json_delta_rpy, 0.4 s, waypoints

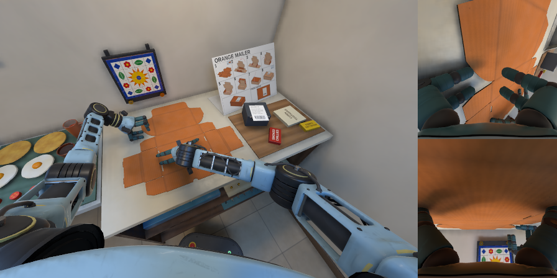R 474 198 10, 53 39 -75, -58 81 0, 112, tips 18 -95 113, 19 94 113, -19 95 113, -19 -94 113. L 562 392 16, 30 -59 -75, 38 -65 66, 39, tips 19 28 112, 19 -28 112, -19 -28 112, -19 28 113. Base. Head 8 52. Camera 122 10 578, 61 9 -79, 14 -99 0

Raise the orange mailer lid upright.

{"right": {"position": {"x": 0.0, "y": 0.0, "z": -14.0}, "rotation": {"roll": 0.4, "pitch": -0.9, "yaw": 2.9}, "thumb": {"thumb_x": 3.9, "thumb_y": 8.1, "thumb_z": 6.1}, "index": {"index_x": 0.0, "index_y": -6.6, "index_z": 5.2}, "middle": {"middle_x": 0.0, "middle_y": 0.0, "middle_z": 0.2}, "ring": {"ring_x": 0.0, "ring_y": -0.1, "ring_z": 0.1}}, "left": {"position": {"x": 8.8, "y": -4.8, "z": 4.0}, "rotation": {"roll": -1.5, "pitch": -0.6, "yaw": 0.2}, "grip": 0.36, "thumb": {"thumb_x": 0.0, "thumb_y": 0.2, "thumb_z": 0.0}, "index": {"index_x": 0.0, "index_y": -1.2, "index_z": 0.5}, "middle": {"middle_x": 0.0, "middle_y": -0.8, "middle_z": 0.5}, "ring": {"ring_x": 0.0, "ring_y": 0.6, "ring_z": 0.0}}, "base": {"forward": 0.0, "left": 0.1, "turn_left": 0.1}, "head": {"pan": -0.2, "tilt": 0.0}}
